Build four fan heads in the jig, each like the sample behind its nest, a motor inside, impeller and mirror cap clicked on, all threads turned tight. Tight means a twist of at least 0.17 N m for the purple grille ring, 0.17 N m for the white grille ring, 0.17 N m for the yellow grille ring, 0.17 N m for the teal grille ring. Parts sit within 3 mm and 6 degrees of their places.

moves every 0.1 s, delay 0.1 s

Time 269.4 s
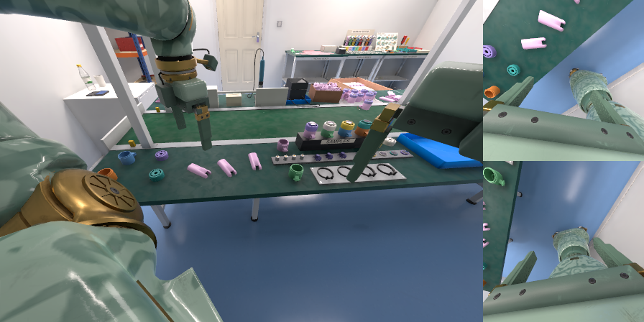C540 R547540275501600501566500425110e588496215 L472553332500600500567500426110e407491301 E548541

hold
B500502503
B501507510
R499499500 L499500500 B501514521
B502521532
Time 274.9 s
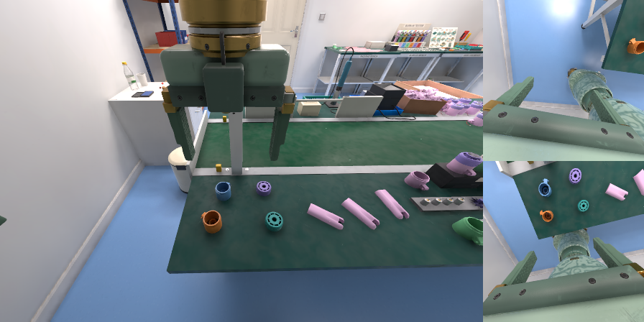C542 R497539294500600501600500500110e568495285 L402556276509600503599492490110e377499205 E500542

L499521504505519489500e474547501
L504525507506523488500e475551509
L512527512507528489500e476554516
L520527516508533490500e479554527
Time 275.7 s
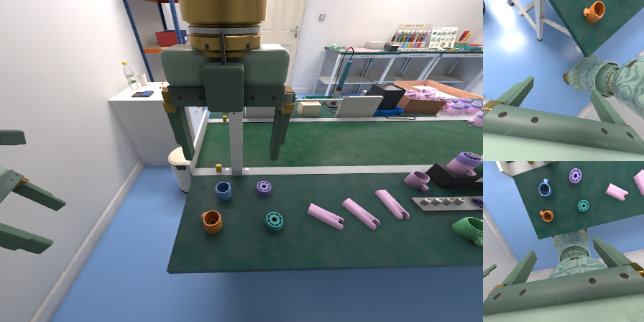C542 R497539294500600501600500500110e568495285 L419577290537593498540482410110e362538226 E500542

L541511522512545504500e509514562
L538506521512543507500e514503560
L533504518511541509500e517492554
L528501516510538511500e520485549
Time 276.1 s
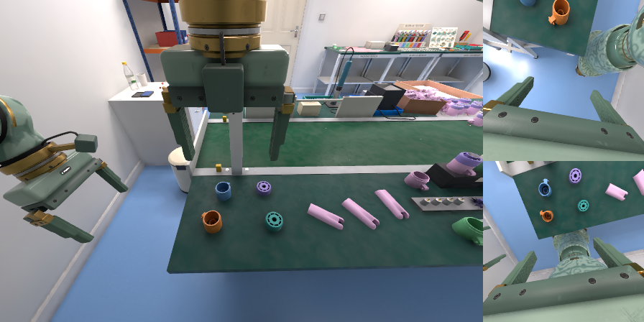C542 R497539294500600501600500500110e568495285 L432580297526596493488497401110e367541251 E500542

L522498514509534512500e520482541
L517497511508529512500e520479533
L512497510507523511500e517481525
L507497508505517509500e515482518
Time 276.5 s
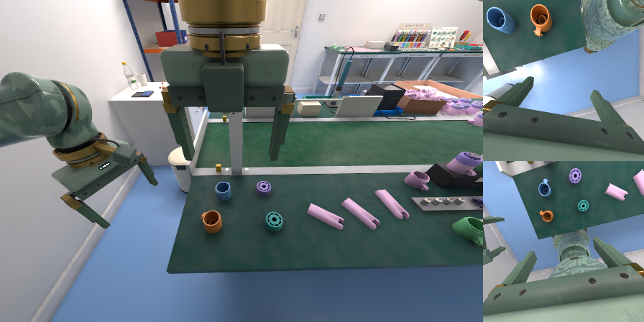C542 R497539294500600501600500500110e568495285 L440580303507600497447501415110e375533266 E500542

L504498505503512507500
L502498502502506504500
hold
hold
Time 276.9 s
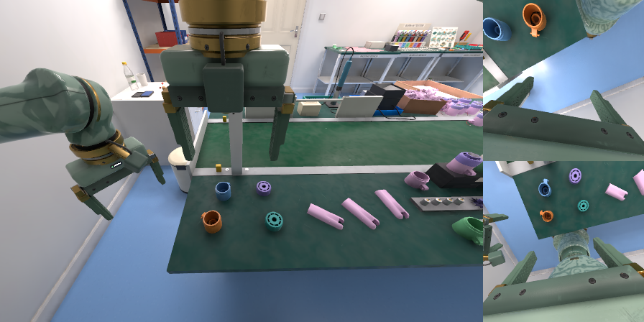C542 R497539294500600501600500500110e568495285 L441579304500600500438500422110e378530269 E500542

hold
hold
hold
L500498499
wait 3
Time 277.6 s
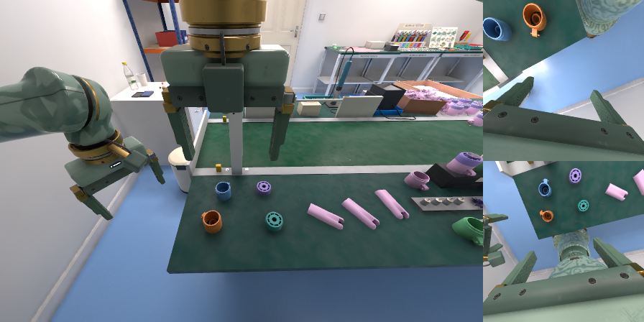C542 R497539294500600501600500500110e568495285 L441579304500600500438500421110e378530269 E500542

R499504501500509500460 L494507499500500500460
R498509503500521500460 L487516498500500500460
R497515506500534499468 L479525497500500500465
R496518509499544499500 L475530497
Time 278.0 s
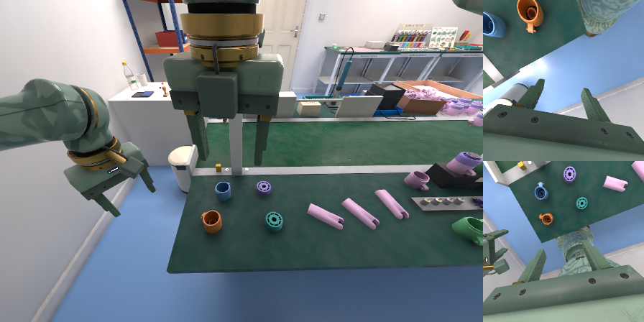C542 R496543296500600501596500473066e567497287 L436585304500600500438500421066e375534265 E500542

R495521510499551500500 L478526498
R495523510500555500500 L484519498
R495523510501555499500 L492509499
R495523510500555499500
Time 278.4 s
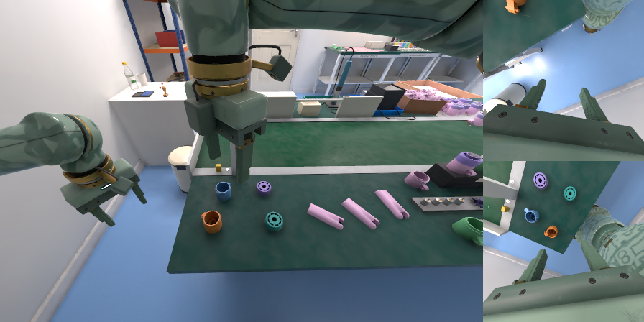C542 R494552300501600500551499414066e565503290 L429594303500600500438500421066e371539260 E500542

R495523510500555500500
R495523510501555500500
R495522510501555500500
R495523510500555500500
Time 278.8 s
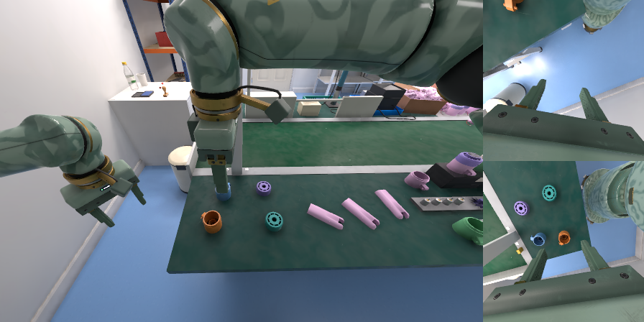C542 R492563305500600499465499406066e564510294 L429594303500600500438500421066e371539260 E500542

R495523511500555499500
R495523511500555499500e494522508
R495523510501555499500e495524508
R495523510501555500500
